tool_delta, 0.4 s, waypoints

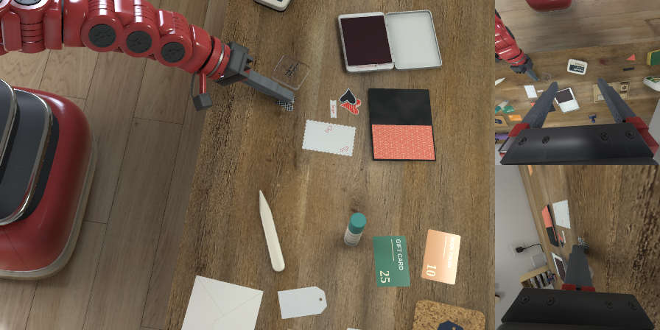R 71 1271 710, 81 57 -13, -52 81 26, 0. L 32 987 959, 0 100 0, 15 0 99, 80. Camera 2037, 0 91 41, 100 0 0

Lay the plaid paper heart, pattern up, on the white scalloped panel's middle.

R502512487499500500501 L500500500500500500500
